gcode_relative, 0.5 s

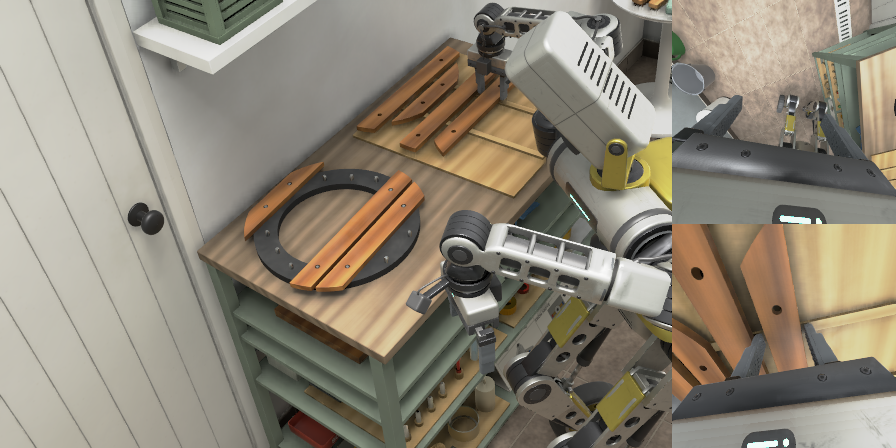R 4 -675 38, -1 0 -100, -58 81 1, 55. L 421 250 303, 0 0 -100, 0 -100 0, 110. Base. Camera 701 1053 1349, -10 -73 -68, -95 26 -14

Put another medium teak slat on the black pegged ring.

T1 G91 G1 X0.0 Y0.0 Z0.0 A0.0 B0.0 C0.0 S37.3
